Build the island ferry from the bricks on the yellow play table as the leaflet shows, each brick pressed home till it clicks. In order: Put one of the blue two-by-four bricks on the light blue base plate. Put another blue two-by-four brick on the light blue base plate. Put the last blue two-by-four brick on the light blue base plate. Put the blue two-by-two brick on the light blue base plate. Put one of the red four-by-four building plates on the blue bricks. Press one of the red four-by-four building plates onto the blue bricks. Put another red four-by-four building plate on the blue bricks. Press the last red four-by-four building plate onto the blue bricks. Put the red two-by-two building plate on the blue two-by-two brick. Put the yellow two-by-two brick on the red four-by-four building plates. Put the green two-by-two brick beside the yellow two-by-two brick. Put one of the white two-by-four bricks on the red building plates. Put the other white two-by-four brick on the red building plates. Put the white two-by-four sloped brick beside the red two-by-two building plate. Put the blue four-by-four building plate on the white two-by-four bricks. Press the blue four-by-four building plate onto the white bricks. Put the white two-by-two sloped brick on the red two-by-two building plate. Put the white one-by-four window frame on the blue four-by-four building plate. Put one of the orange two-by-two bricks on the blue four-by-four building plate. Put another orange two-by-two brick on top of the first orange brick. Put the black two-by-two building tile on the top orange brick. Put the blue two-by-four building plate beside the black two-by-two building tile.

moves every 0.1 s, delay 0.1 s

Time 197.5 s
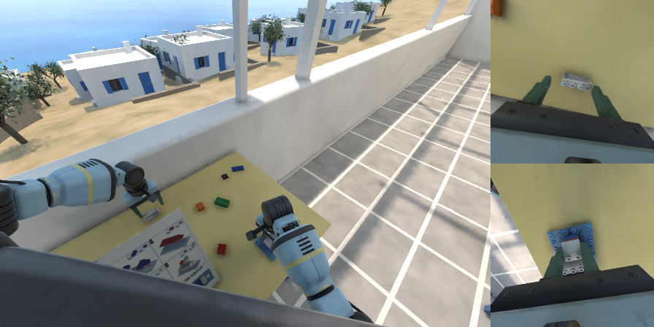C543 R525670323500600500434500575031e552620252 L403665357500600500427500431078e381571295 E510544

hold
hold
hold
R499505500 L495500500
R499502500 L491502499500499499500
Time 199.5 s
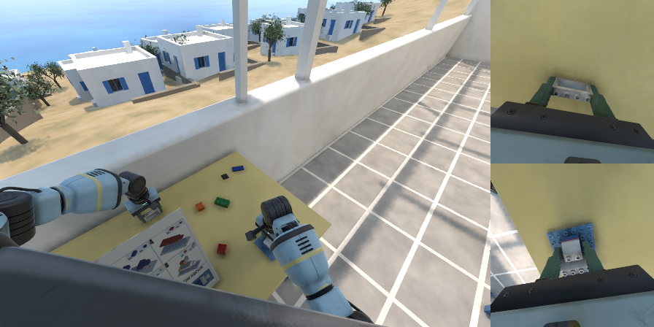C543 R525670322500600499434501575040e552620252 L401676356500600500428500431063e384577295 E510544

R502458499 L502459500e484474496
R515462496 L516463501500505500500e490480499
R531481491 L532481501499511500500
R545493489 L546492503499516500500
R551493489 L553494505500518500500
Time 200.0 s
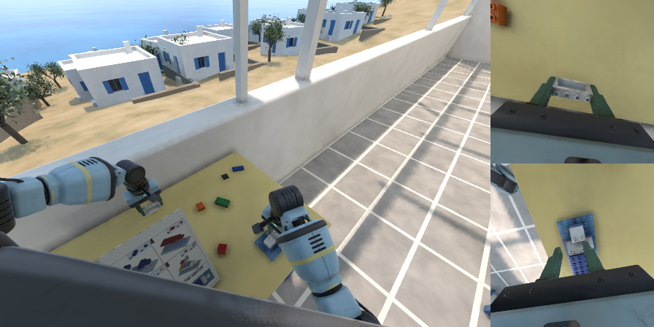C543 R534655320500600500434500575040e559621250 L410662357500600500421500439063e383569297 E510544

R554494487 L557497504500519500500
R554494486e541503486 L557497504500519500500
R555494486500501500500e550498487 L557497503500519500500e529503520
R555495486e550495486 L557498502500519500500e531503520
R554494486e542494485 L556497502500519500500e532503518
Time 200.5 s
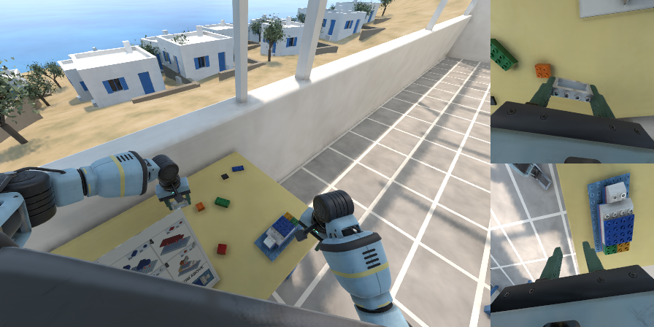C543 R562651312500600500434500575040e581622242 L440660358500600500404500470063e397572307 E510544

R554494486e543491484 L556498498500519500500e534505516
R554494487e551484484 L556497495500519499500e533504514
R555494487e557476482 L556497492500519499500e534503512
R555494486e558470480 L555498488500519500500e534503511
R553494486e554466480 L554497485501519500500
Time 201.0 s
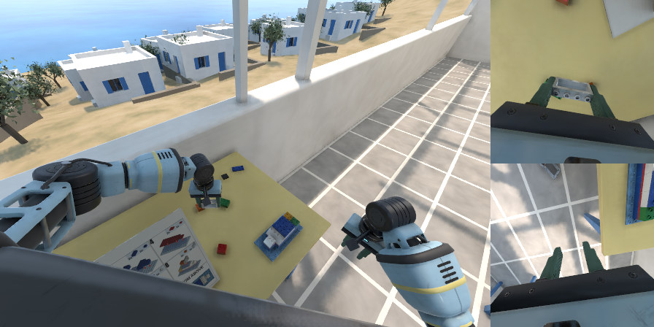C543 R592648305501600500434500575040e609612232 L471658356500600500400500506063e416574314 E510544

R544496488e542470482 L553498482500519500500
R532495492e525480487 L553496482500519500500
R517497496e510491493 L553497481500519500500
L553498481500519500500
L552498481500518500500
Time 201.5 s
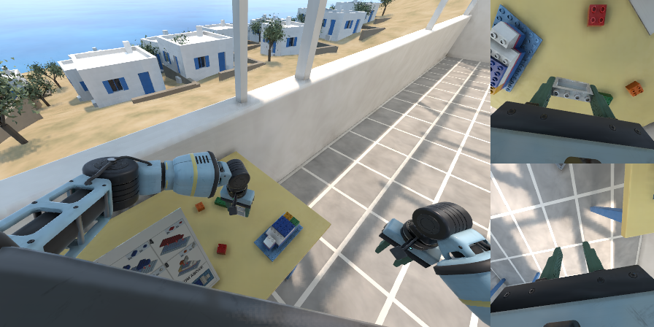C543 R609645300500600500434500575040e621603226 L500657346500600500409500541063e436576317 E510544

R500501500 L553499480500518499500
L554498480500519499500
L552499482500519500500e547500492
L543499485501515500500e541498492
L531499489501511500500
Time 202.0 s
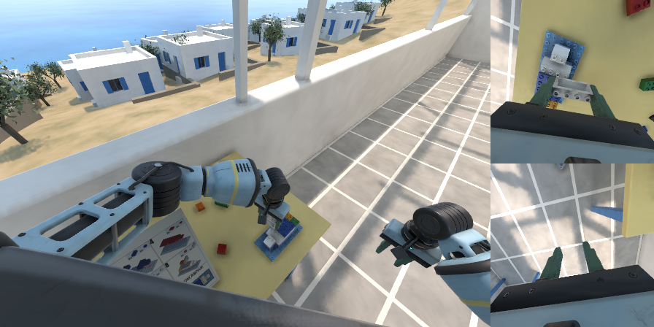C543 R609646300500600500434500575040e621603226 L527656336500600499428500570063e460577313 E510544

L517499494
L505501497500502499500
hold
hold
L498506500
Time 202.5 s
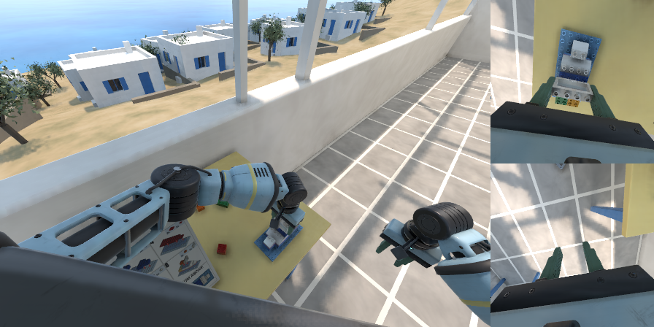C543 R609645300501600500434500575040e621603226 L534656334501600500434500575063e464577312 E510544

L497511500
L497510499
L498506499
L499504500
L500504500
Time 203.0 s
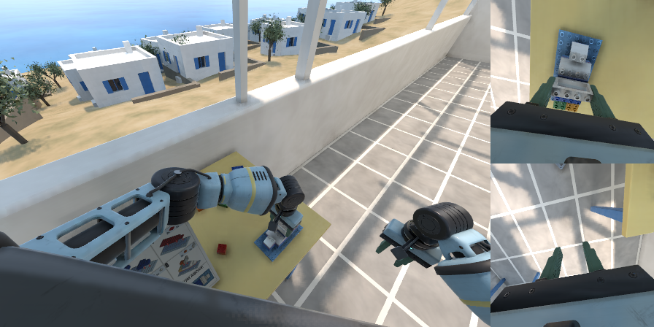C543 R609645300500600500434500575040e621603226 L532660333501600500434500575063e464579311 E510544

L502503500
L503501500
L502501501
L500500502
L498500501
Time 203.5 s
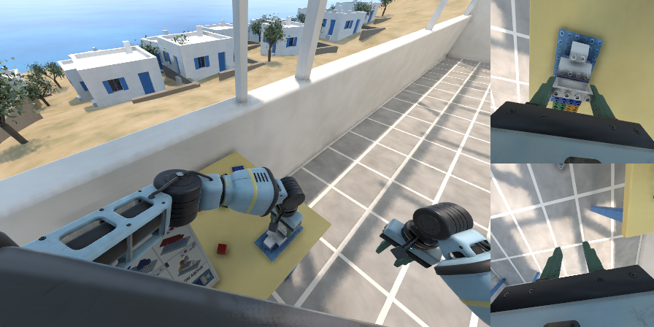C543 R609646300500600500434500575040e621603226 L533661334501600500434500575063e465580310 E510544

L497500499
L498504499
L500509499
L500509500
hold
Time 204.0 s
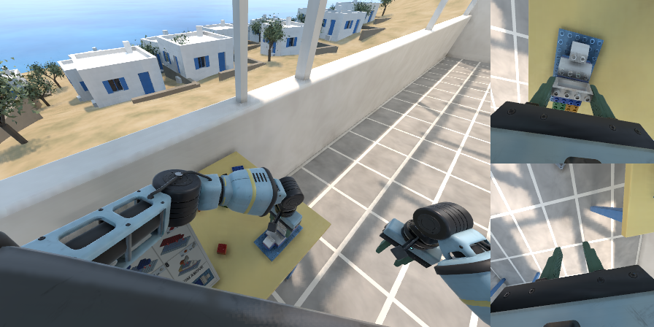C543 R609645300501600500434500575040e621603226 L533662334501600500434500575063e465580311 E510544

hold
hold
L500503500
L500501500500500500510
L500500500500500500509
L500500500
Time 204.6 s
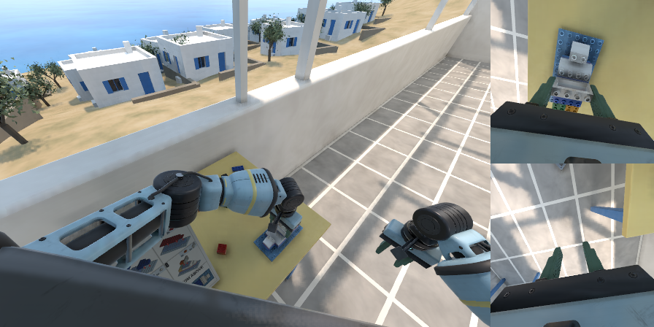C543 R609646300500600500434500575040e621603226 L532662333500600500434500575073e464580310 E510544

hold
L500498500
R500500500 L500485500
L500472500
L500465500e492480511
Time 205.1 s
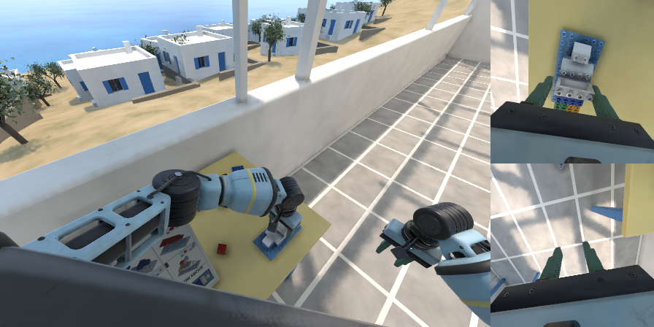C543 R609645300500600500434500575040e621603226 L532657333500600500434500575072e462577312 E510544

L497467501e491480510
L486475505e482485510
L472486510e471491510
L460494515e462494509
L453498518e457495507
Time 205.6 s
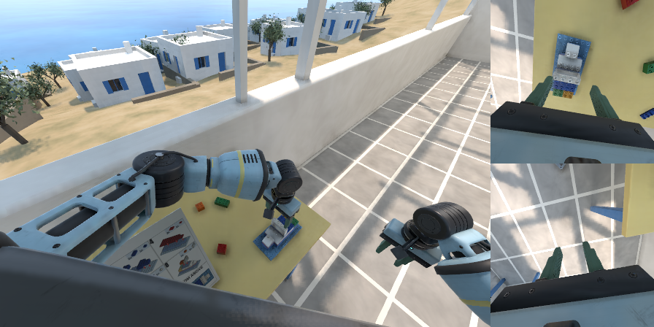C543 R609646300500600500434500575040e621603226 L524645336501600500434500575072e450570318 E510544

L450500518e456496505
L450501518e457496502
L451500519e460496500
L450500519e461495497
L449501518e463496495
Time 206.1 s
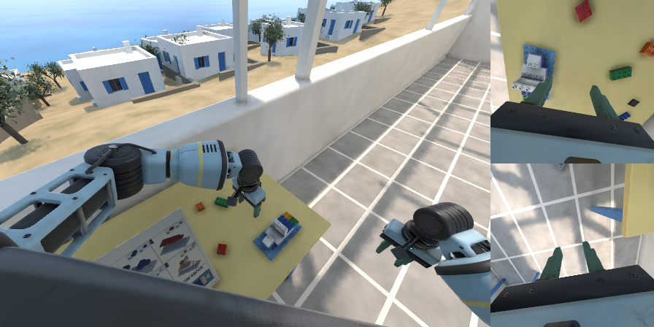C543 R609645300500600500434500575040e621603226 L498644347501600500434500575072e427567319 E510544

L450500518e465495494
L450501517e467496493
L449501517e468496492
L449500514e468495490
L448501510500500501500e468495488
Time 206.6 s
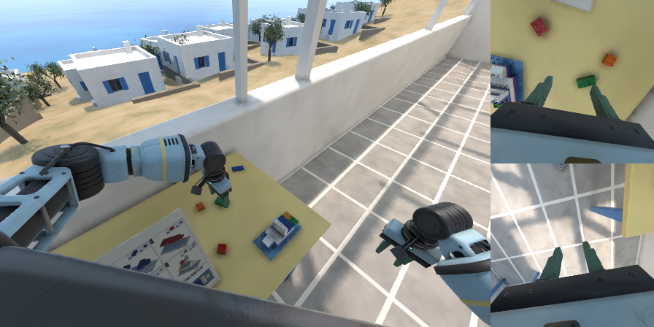C543 R609646300500600500434500575040e621603226 L471644356501600500434501575072e408565315 E510544

L447500504e466495486
L448500499e465495483
L447500495e464494480
L449500493
L458501493
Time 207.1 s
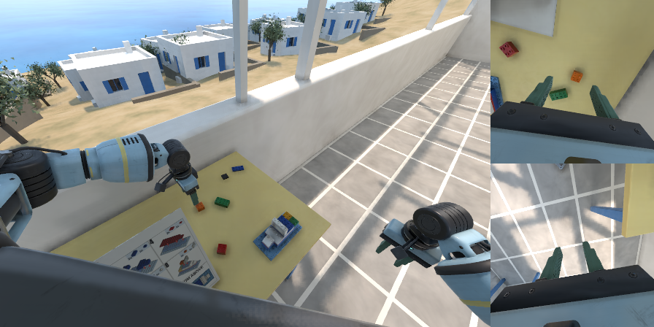C543 R609645300500600500434500575040e621603226 L442644357500600500434500575072e389562305 E510544

L469500495
L483500497
hold
hold
hold
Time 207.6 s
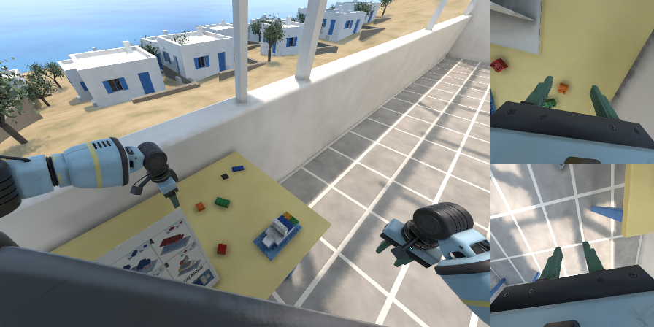C543 R609645300500600500434500575040e621603226 L431644355500600500434500575072e384561301 E510544

hold
hold
B497502500
B491507500
B483513500
R498498498500500500500 B476518500
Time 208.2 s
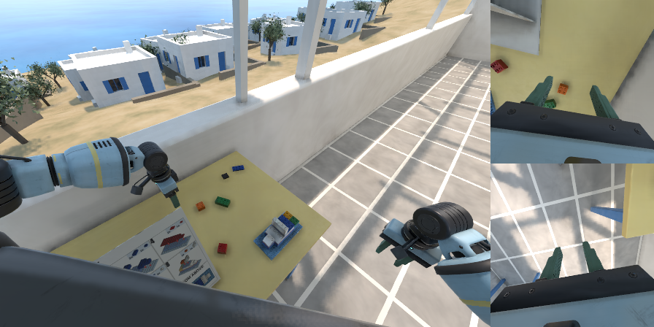C544 R608646300500600500434500575040e619603224 L431644354500600500434500575072e382561299 E510544

B470523500
B464527500
B460530500
B456532499
B453535499
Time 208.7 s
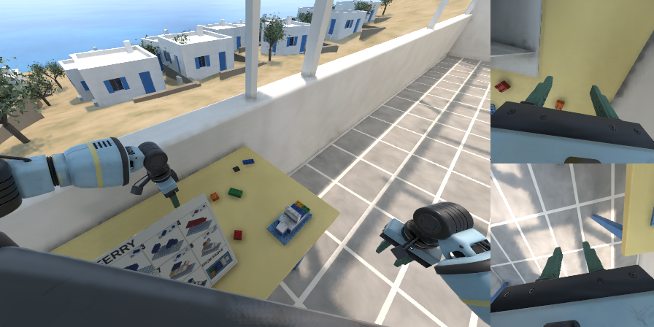C544 R609646300500600500434500575040e619603223 L431644355500600500434500575072e382561299 E510544

B452536500
B451536500
B451536500
B452536500
B455535500
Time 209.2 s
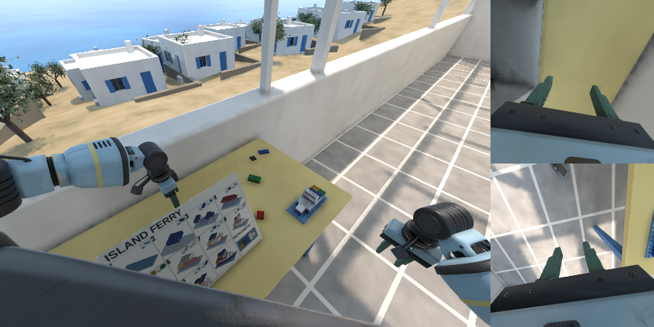C543 R609645300500600500434500575040e619603224 L431644355500600500434500575072e382561299 E510544

B457532499
B461529499
B466525500
B472521500
B478517500
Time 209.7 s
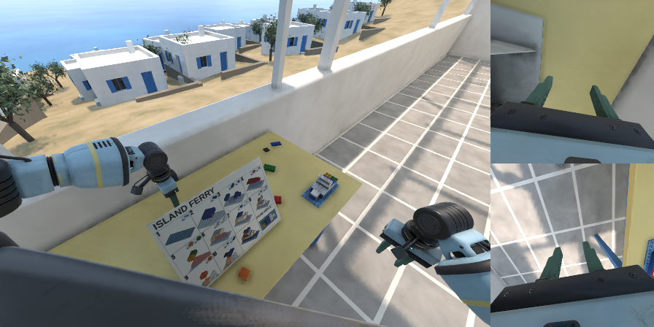C543 R609645300500600500434500575040e620603225 L431644355500600500434500575072e383561301 E510544

B484512500
B491506500
hold
hold
hold
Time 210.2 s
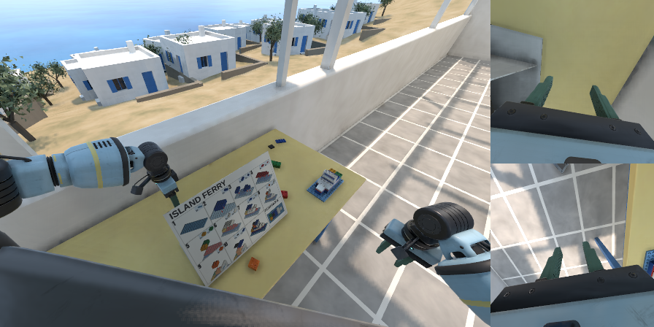C543 R609645300500600500434500575040e621603226 L431644355500600500434500575072e384561301 E510544

hold
hold
hold
hold
R500501500 L500501500
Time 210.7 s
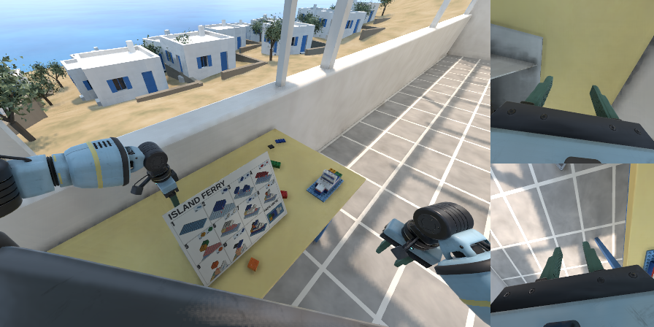C543 R609645300500600500434500575040e621603226 L431644355500600500434500575072e384561301 E510544

R500508498499500500500e499506500 L500509498499500500500e498516498
R499519496498500500500e499517500 L500520496498500500500e496537496
R499527496498500501500e500525500 L499529495e494549496
R500526499e501527500 L499527499e494549496
R501521502e502525501 L500521503e496544496
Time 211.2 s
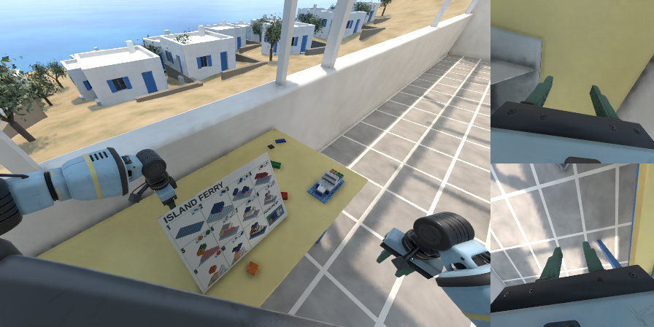C543 R607649291499600497434502575040e619606218 L429648346500600497434502575072e381573292 E510544

R501517503501500499500e502524502 L500516503e497540496
R501510504502500499500e503523503 L500509503501500500500e496536496
R501501504e503516503 L500500504502499500500e497526496
R500498502501500500500 Le499513497
R500498501
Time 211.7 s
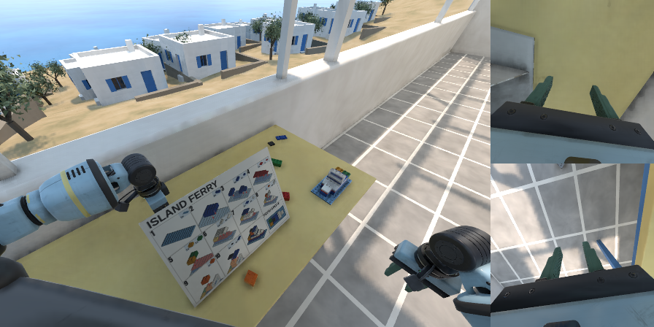C544 R606642284500600500434500575040e619603211 L428641339500600500433500575072e378577282 E510544

hold
hold
R483502500500491500506e505494503 L500501499
R466503501500481500500e510489510
R454504501500474500500e506493516
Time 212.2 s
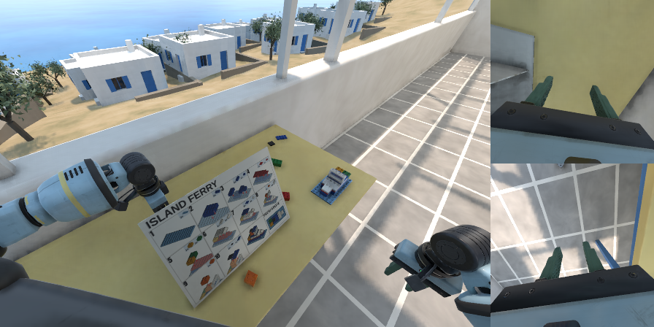C543 R601643285500600500427500569046e621601213 L428641339500600500433500575072e378577282 E510544

R447505501500471500500e494504520 L500501500
R442504502500469500500
R443504501500468500500
R443504501500468500500e483508529
R443504502500469500500e484503533
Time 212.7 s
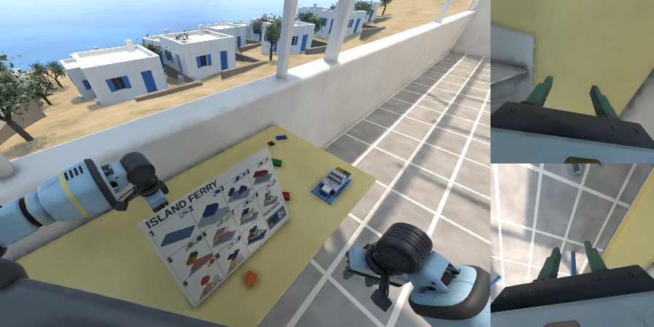C543 R572645286501600500402501519046e614605227 L428641339500600500433500575072e378577282 E510544

R444504502500469500500e479505533
R444505501500469501500
R443504501500468501500e473504534
R444503501500469500500e473498538
R445504501500469500500e468498536
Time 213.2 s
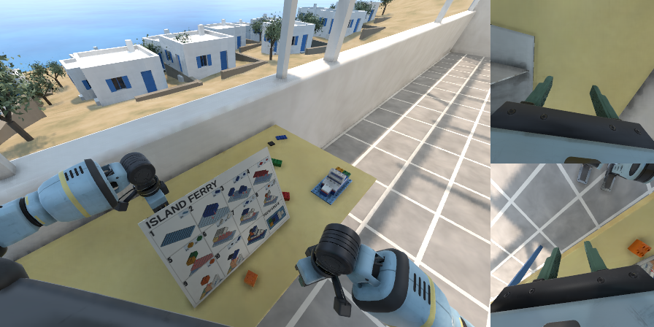C543 R542647287500600500408500461046e601607246 L428641339500600500433500575072e378577282 E510544

R444505501500469500500
R444504501500469500500
R446504501500470500500
R455503501500475500500
R467502501500481500500
